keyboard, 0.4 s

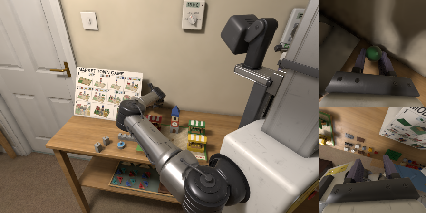R 542 308 688, 0 100 0, 94 0 33, 51. L -32 628 949, -14 77 63, 98 0 22, 34. Base. Camera 676, 1 56 83, 100 -1 0

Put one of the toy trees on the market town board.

L> a5 r82 s39 e4 x8
